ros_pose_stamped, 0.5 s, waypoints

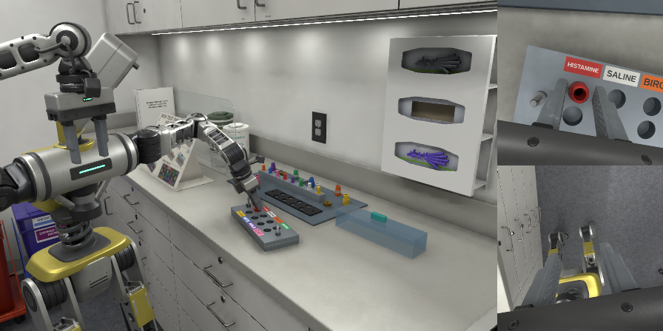R 369 -135 406, 0 0 -100, 0 -100 0, 47. L 282 482 57, 18 34 -92, 88 -47 0, 31. Base. Camera 1080 -510 610, -61 73 -31, 77 63 -4
right_pose: {position: {x: 0.3694, y: -0.1351, z: 0.4062}, orientation: {x: 1.000, y: 0.000, z: 0.000, w: 0.000}}
right_gripper: {position: 0.0465}
left_pose: {position: {x: 0.2823, y: 0.4822, z: 0.0569}, orientation: {x: -0.842, y: -0.503, z: -0.167, w: 0.100}}
left_gripper: {position: 0.0307}
base: {forward: 0.0000, left: 0.0000, turn_left: 0.000}

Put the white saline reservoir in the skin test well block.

left_pose: {position: {x: 0.2862, y: 0.5054, z: 0.1074}, orientation: {x: -0.842, y: -0.503, z: -0.167, w: 0.100}}
